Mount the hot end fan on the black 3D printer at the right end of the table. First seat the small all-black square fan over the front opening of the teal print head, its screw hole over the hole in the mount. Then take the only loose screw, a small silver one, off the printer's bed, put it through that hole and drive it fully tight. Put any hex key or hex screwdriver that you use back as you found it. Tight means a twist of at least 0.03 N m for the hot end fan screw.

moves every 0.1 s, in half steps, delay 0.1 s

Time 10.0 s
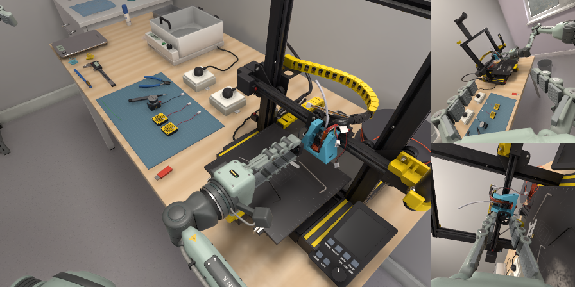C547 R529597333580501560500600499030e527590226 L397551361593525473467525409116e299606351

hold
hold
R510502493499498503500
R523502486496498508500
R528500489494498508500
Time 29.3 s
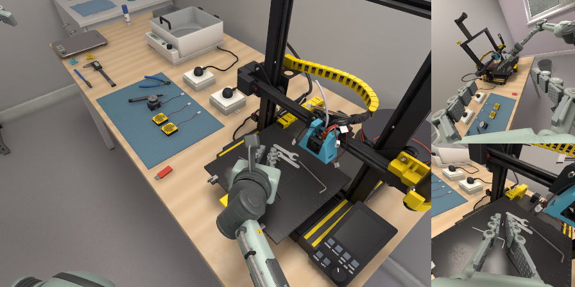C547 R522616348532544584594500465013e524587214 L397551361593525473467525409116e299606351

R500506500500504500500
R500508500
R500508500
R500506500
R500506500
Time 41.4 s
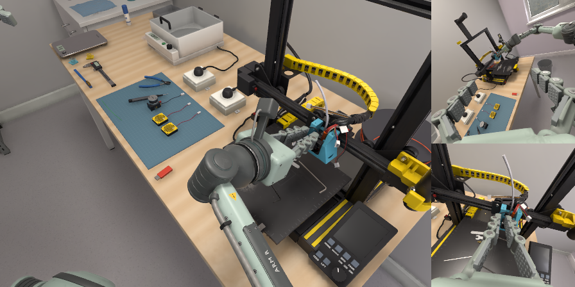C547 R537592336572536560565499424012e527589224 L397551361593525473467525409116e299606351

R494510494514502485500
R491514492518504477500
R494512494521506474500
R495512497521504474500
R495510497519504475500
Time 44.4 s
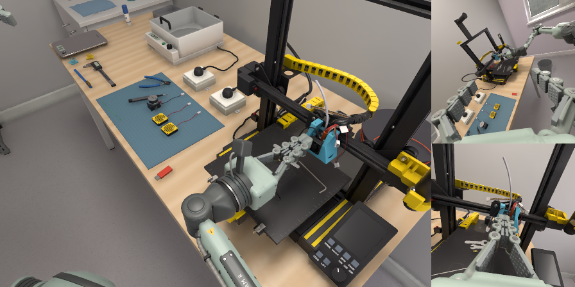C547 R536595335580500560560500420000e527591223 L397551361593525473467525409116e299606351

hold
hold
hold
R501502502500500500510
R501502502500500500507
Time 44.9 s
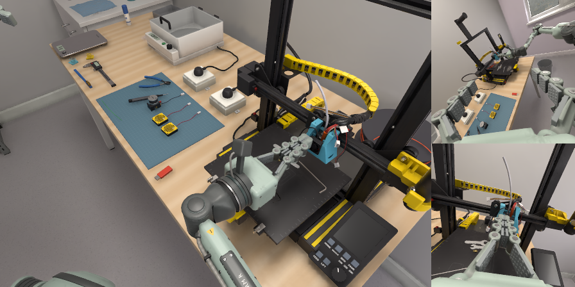C547 R536595335580500560560500420000e527591223 L397551361593525473467525409116e299606351

hold
hold
hold
hold
hold
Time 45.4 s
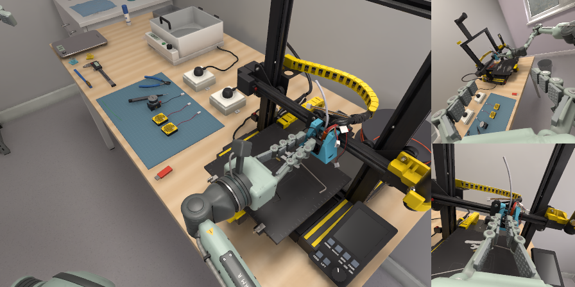C547 R536595335580500560560500420013e527591223 L397551361593525473467525409116e299606351

hold
hold
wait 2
R502500499
R503500501
hold
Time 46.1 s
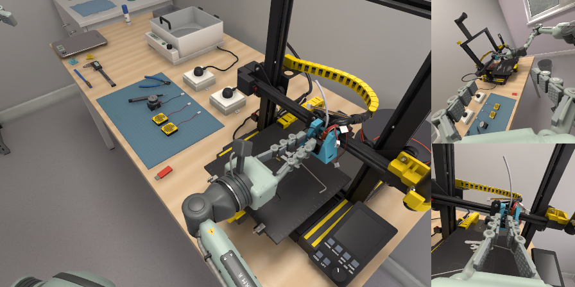C547 R536595335580500560560500420013e527591223 L397551361593525473467525409116e299606351

hold
hold
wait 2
R503500501
hold
R503500501
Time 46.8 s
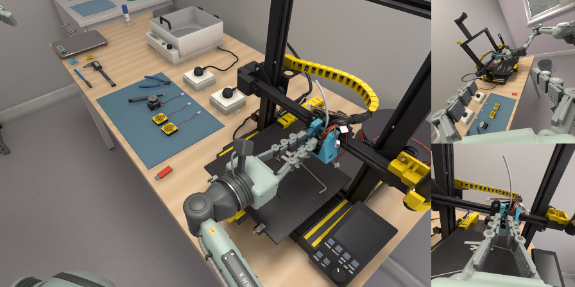C547 R536595336580500560560500420013e527591224 L397551361593525473467525409116e299606351

R503500501
hold
hold
R500500500
R497500499
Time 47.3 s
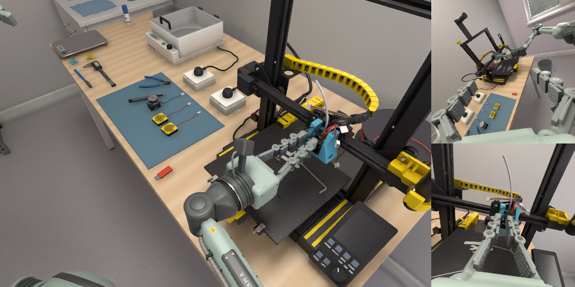C547 R537595336580500560560500420013e527591224 L397551361593525473467525409116e299606351

hold
R497500499
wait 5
R500500500500500500487
hold
hold
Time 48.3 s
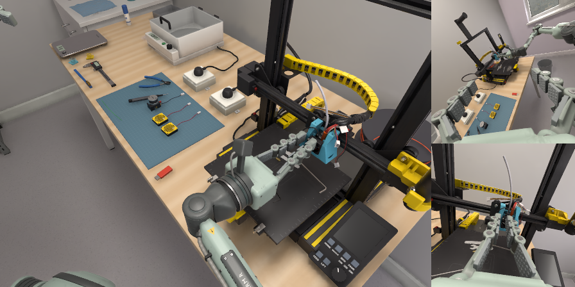C547 R536595336580500560560500420013e527591223 L397551361593525473467525409116e299606351

hold
hold
hold
hold
hold
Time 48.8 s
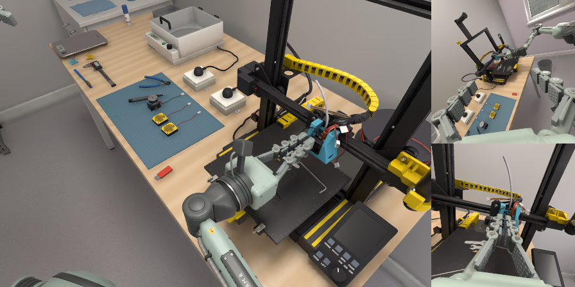C547 R536595336580500560560500420005e527591223 L397551361593525473467525409116e299606351

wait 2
R500498500
R502496499
hold
R502498499
R503498501
hold
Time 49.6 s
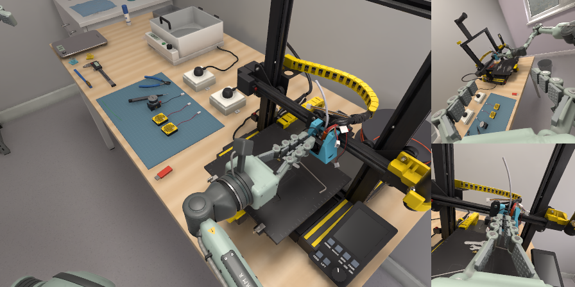C547 R536595336580500560560500420004e527591223 L397551361593525473467525409116e299606351

R503498501
hold
R503498501
hold
R505498503
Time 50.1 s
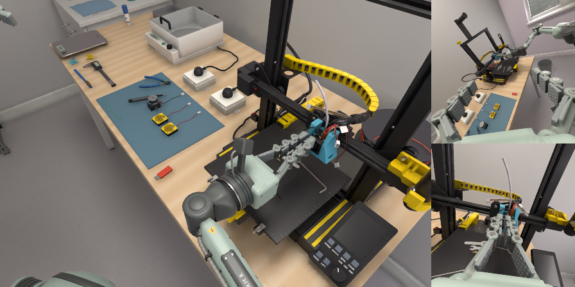C547 R536594336580500560560500420004e527591223 L397551361593525473467525409116e299606351

R506500504
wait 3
R503500503
R503500501
hold
R502498499
hold
hold
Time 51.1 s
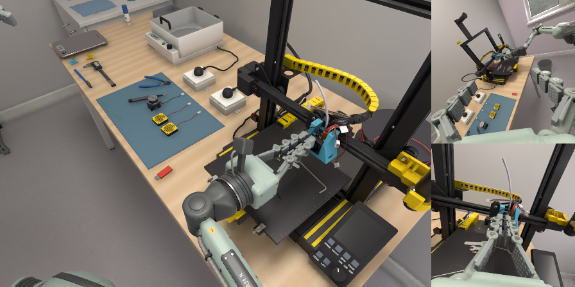C547 R536594336580501560560500420004e527591223 L397551361593525473467525409116e299606351

R503498501
hold
hold
hold
R505498503
R506498504
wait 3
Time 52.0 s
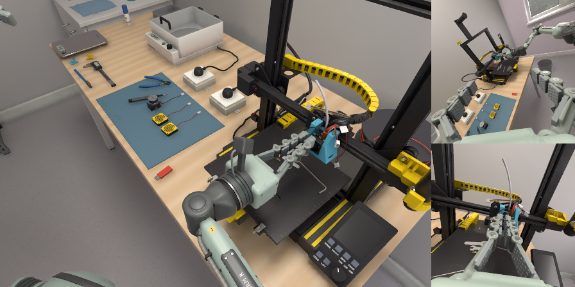C547 R536594336580501560560500420005e527591223 L397551361593525473467525409116e299606351

R503500501
R500500500
R499500498
hold
hold
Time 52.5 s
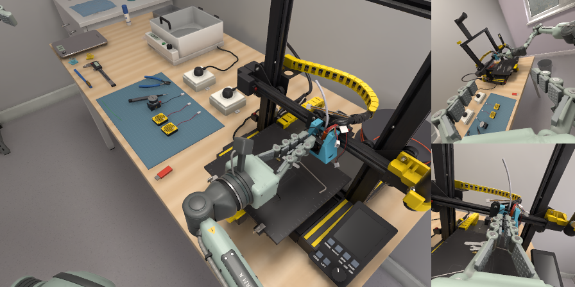C547 R536594335580500560560500420005e527591223 L397551361593525473467525409116e299606351

hold
hold
hold
hold
hold
R502498499
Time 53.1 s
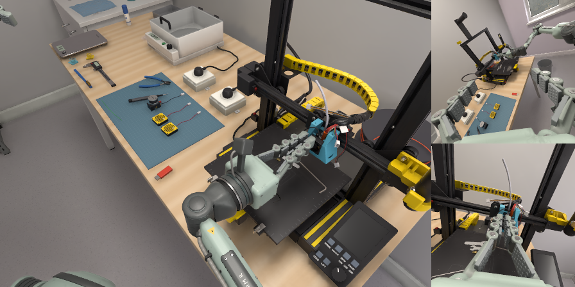C547 R536594335580500560560500420005e527591223 L397551361593525473467525409116e299606351

hold
hold
hold
hold
hold
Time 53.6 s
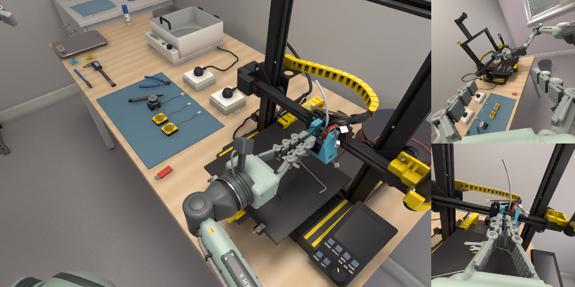C547 R536594335580500560560500420005e527591223 L397551361593525473467525409116e299606351

hold
R503500501
hold
R503500503
R505500503
R506500504
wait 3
R505500503
R503500501
R500500500
hold
hold
R498500501
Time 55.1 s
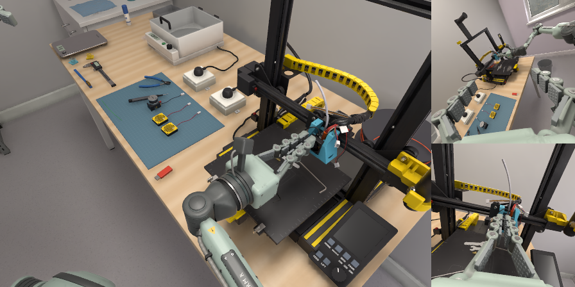C547 R536594335580500560560500420005e527591223 L397551361593525473467525409116e299606351

hold
hold
hold
hold
hold
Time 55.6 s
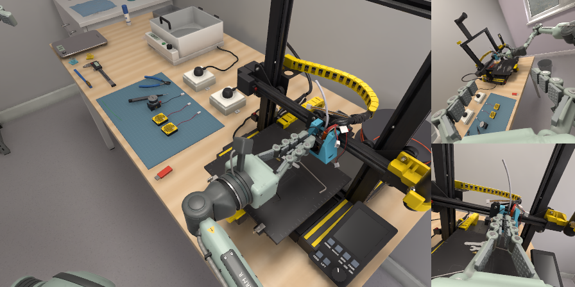C547 R536594335580500560560500420005e527591223 L397551361593525473467525409116e299606351

hold
R503502501
hold
R503500501
R503500503
